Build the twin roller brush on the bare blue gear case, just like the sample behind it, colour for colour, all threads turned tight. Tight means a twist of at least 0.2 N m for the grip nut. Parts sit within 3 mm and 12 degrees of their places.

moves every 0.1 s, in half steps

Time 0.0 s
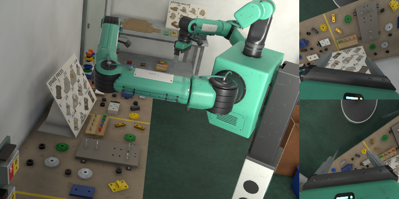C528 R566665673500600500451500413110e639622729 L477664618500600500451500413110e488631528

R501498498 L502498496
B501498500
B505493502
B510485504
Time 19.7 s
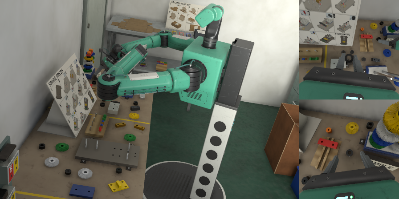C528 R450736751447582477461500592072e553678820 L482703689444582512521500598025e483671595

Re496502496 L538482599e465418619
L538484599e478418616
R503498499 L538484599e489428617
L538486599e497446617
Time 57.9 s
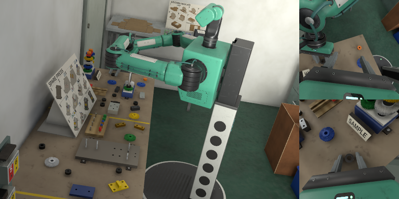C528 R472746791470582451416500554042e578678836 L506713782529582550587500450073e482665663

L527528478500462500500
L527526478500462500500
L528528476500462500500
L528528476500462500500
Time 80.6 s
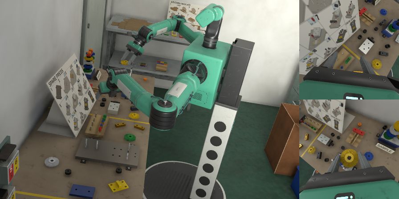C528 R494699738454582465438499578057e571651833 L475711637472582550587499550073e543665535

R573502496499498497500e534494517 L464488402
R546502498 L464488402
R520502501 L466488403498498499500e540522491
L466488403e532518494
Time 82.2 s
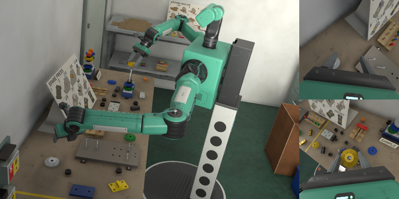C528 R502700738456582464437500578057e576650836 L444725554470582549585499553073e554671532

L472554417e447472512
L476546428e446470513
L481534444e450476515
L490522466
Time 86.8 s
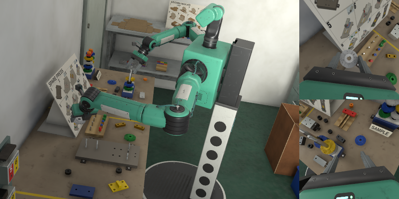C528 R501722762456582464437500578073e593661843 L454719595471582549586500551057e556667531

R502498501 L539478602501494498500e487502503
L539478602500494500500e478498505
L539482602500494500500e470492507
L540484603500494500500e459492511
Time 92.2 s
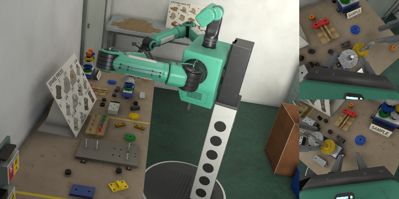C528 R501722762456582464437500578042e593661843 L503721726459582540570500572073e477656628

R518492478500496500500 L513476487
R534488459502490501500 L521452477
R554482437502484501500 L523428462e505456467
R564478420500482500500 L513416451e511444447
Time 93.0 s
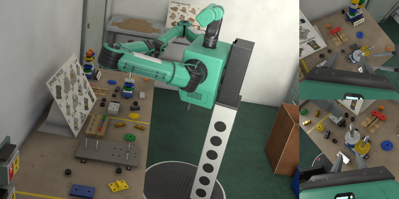C528 R519718734464582455421499561042e582660839 L496698710459582540570500572073e482642603

R513524397499478497500e399516452 L433460455
R505532400498480499500e399522443 L452468467
R499546408499484502500e407534440 L475482483e510500476
R495558420499488502500e422546441 Le502500492
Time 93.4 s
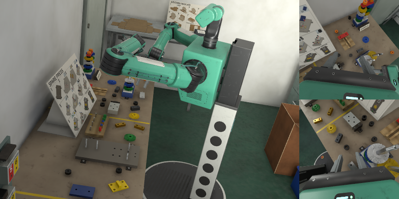C528 R520726712472582450413500549042e560665827 L484691703459582540570500572073e487641590

R493556447500492500500
R494548472
R499526488
hold
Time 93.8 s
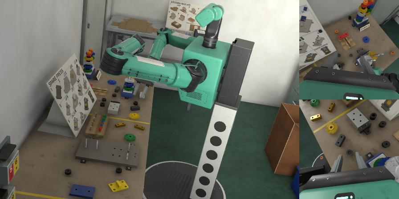C528 R518736704474582449411500546042e552673820 L484691703459582540570500572073e487641590

R502498501
hold
hold
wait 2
R502498501 L504498502
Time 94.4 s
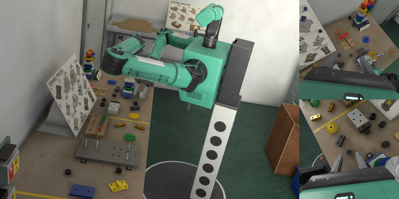C528 R518736704474582449411500546042e552673820 L484691703459582540570500572073e487641590

hold
hold
hold
R498520490
R492540480
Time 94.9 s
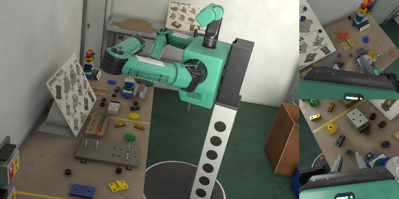C528 R518738703474582449411500546042e552674820 L485691703459582540570500572073e487641591

R489544477
R492536480e487528482
R496520489e492514489
R501506498e497502496
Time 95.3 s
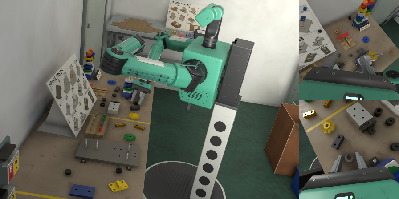C528 R515745699474582449411500546042e549680816 L484691703459582540570500572073e487641591

hold
R503498499
hold
hold
R502498501500500500460
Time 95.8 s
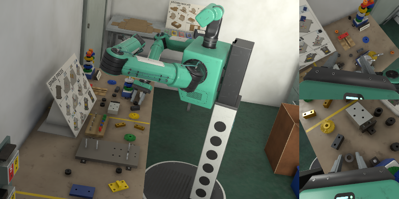C528 R515746699474582449411500546042e549680815 L485691703459582540570500572073e487641591

R502498501500500500460
R502498501500500500463
hold
R502484501
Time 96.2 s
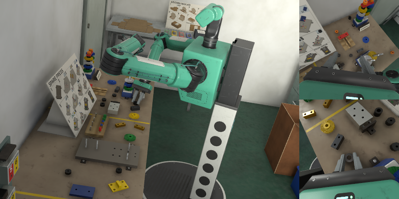C528 R515746699474582449411500546026e549680816 L485691703459582540570500572073e487641591

R502460501
R498434513
R493416528e514428525
R487406540e527416536
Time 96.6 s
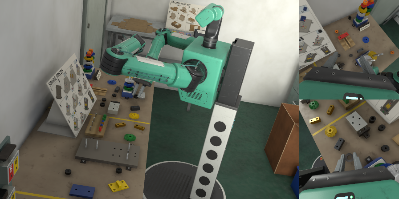C528 R514733702474582450411500546025e550670819 L484691703459582540570500572073e487641591

R486406547
R484406550
R484406550
R484408550
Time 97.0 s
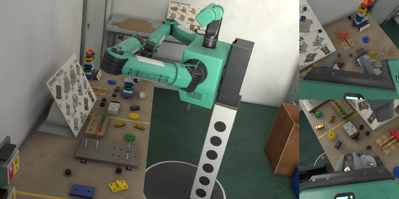C528 R511712713474582449411500546025e559656827 L485691703459582540570500572073e487641591

R483414552e547458528
R478436563e548478529
R471470580e555502534
R472496582
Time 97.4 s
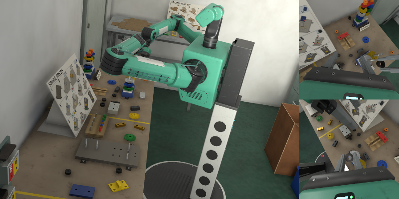C528 R506698727474582449411500546025e570651833 L485691703459582540570500572073e487641591

R477510569
R486510542
R495504515
hold
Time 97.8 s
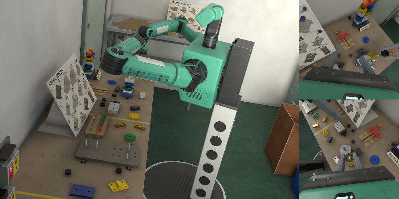C528 R502700738474582449411501546025e576654837 L485691703459582540570500572073e487641591

hold
hold
R503498499499500502500
R503500499
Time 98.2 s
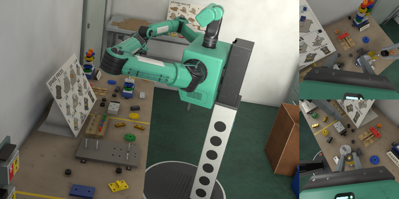C528 R502700738474582449411500546025e576654837 L485691703459582540570500572073e487641591

R503508499
R503518499
R502528501
R502534501
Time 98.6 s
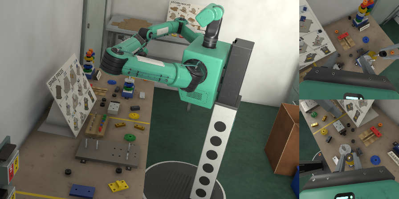C528 R502704738474582449411500546025e576656837 L485691703459582540570500572073e487641591

R503540499
R503544499
R503550499e493518496
R501554498
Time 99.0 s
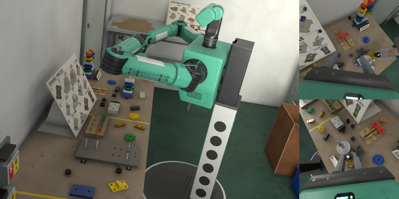C528 R502714738474582449411500546025e576660837 L485691703459582540570500572073e486641591

R501544498
R503530499
R503512499
hold
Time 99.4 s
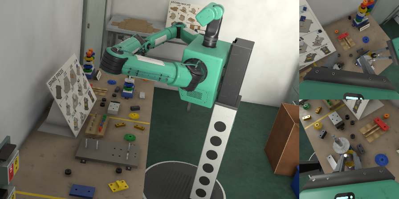C528 R502721738474582449411500546025e576663837 L485691703459582540570500572073e486641591

hold
hold
R503500499500500500535
hold
hold
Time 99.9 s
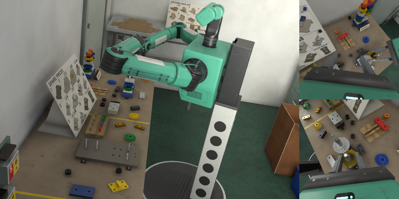C528 R502722738474582449411500546051e576663837 L485691703459582540570500572073e486641591

hold
hold
hold
R505492507
R512482521
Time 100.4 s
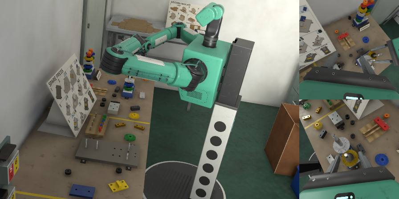C528 R503721738474582449411500546060e576663837 L485691703459582540570500572073e486641591

R513466536
R510448547
R504436551
R496428552
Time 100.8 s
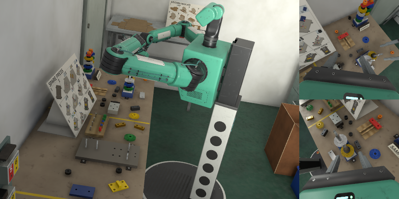C528 R504711748474582449411500546060e586660841 L485691703459582540570500572073e486641591

R491426549
R492426547e521472504
R493436541
R496452530
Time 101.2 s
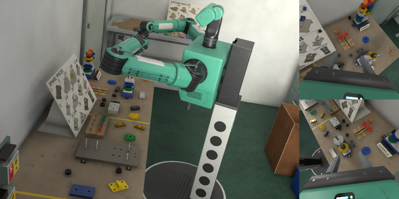C528 R503695759474582449411500546060e592654842 L485691703459582540570500572073e487641591

R497470519
hold
hold
hold
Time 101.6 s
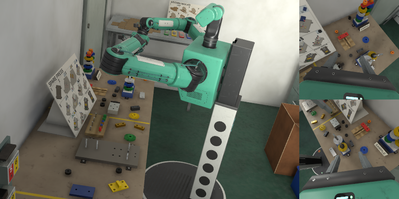C528 R502692761474582449411500546060e593654843 L485691703459582540570500572073e487641591

hold
hold
R502498496
hold
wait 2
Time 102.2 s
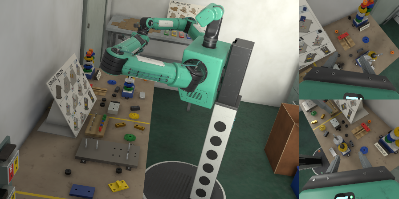C528 R502692761474582449411500546060e592654843 L485691703459582540570500572073e487641591

B501497502
B502490508
B505478517
R503500504 B508467526
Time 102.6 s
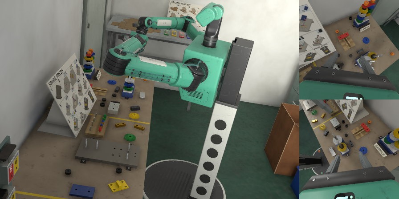C528 R500691762476582448409500542060e589654847 L485691704458582539567500574073e490641592

R504500506500500500500 B511457533
B513449539
B515443544
B516440548
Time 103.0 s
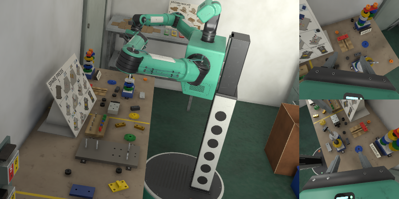C528 R492691772482582445405500531060e571653865 L484691712453582533557500582073e502641600

B516438549
B516439548
B516442546
B514447541
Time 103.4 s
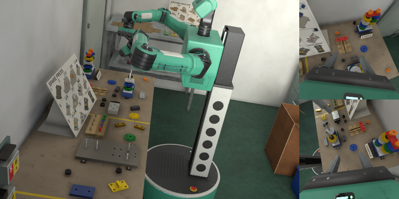C528 R482692781491582443401500517060e546653884 L483691721449582525545500589073e517641612

B512453536
B509462530
B507472522
B504484513
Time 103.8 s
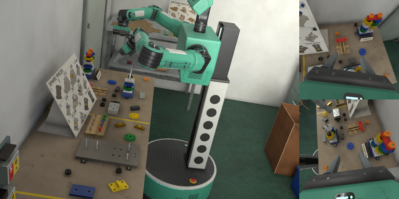C528 R476692786495582443400500509060e529653895 L481691726447582521537500593073e526641621

hold
hold
hold
hold
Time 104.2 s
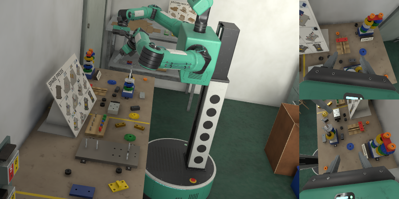C528 R476691785495582443400500508060e528653895 L482691725447582521537500593073e526641622

hold
hold
hold
hold
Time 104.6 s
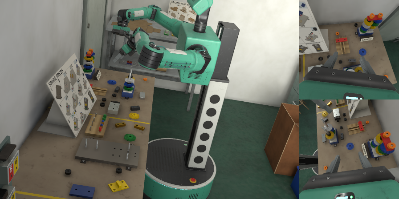C528 R476692785495582443400500508060e528653895 L481691725447582521537500593073e526641622

L506504474500494500500
L511512447500490500500
L517520421500484500500
L520526402500480500500e571526437
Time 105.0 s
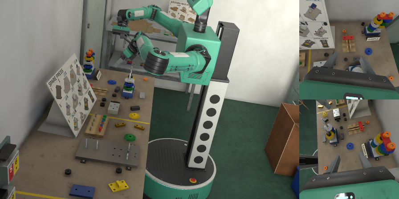C528 R476692785495582443400500508060e528653895 L484695712445582516528500596073e533644615

L521528394500480500500e586526435
L521526394500480500500
L522526397500478500500
L520526398499478502500
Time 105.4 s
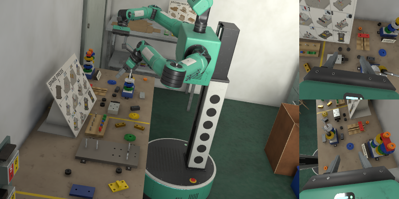C528 R476691785495582443400500508060e528654895 L488701689443582508513499599073e553651601

L520528396498478499500
L522526397498478499500e597526468
L522526397500478500500e600524474
L522526397500480500500e602526479
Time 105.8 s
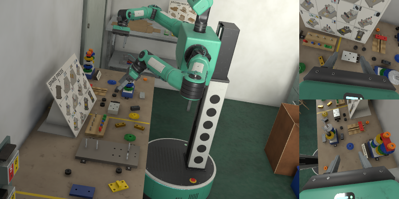C528 R476691785495582443400500508060e528653895 L492707667443582498496499600073e576658593

L523528395498480499500
L524528398500478500500
L528530400499478502500
L532534404497480501500
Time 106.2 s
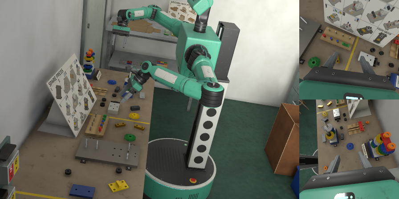C528 R476692785495582443400500508060e528653895 L497714644443582489481500598073e598663592

L537538407498478499500e583518508
L543542410500478500500
L546544416500480500500
L553548421500482500500
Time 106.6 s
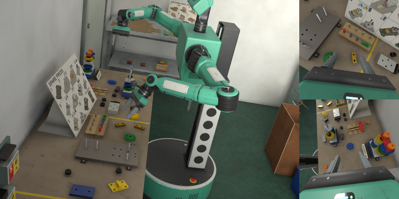C528 R476691785495582443400500508060e528653895 L506724625446582481466500594073e617667594

L555550425500482500500
L557552430498482499500e564510520
L548542444498486499500e549510518
L536530460500490500500e534500512
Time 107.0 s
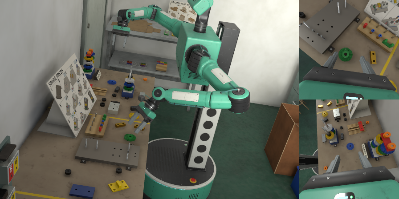C528 R476691785495582443400500508060e528653895 L517734611449582475455500589073e631668599

L520516479
hold
hold
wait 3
L501496503
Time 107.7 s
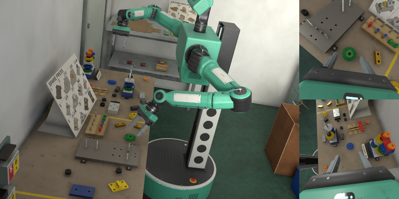C528 R476692785495582443400500508060e528653895 L518736609449582474454500589073e634668600

hold
hold
hold
L494510499499502502500
L488524496499506502500
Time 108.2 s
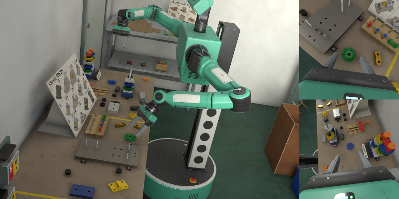C528 R476691785495582443400500508060e528653895 L517737609448582474455500589073e633668599

L486532493500508500500
L483532494500506500500
L487526496
L493516496500502500500
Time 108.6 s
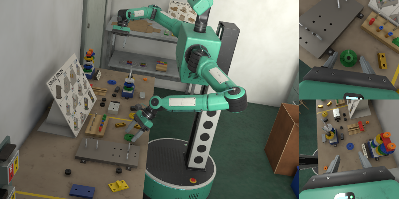C528 R476692785495582443400500508060e528653895 L514744607447582476458500591073e627667597

L498508499
L502500501
hold
hold
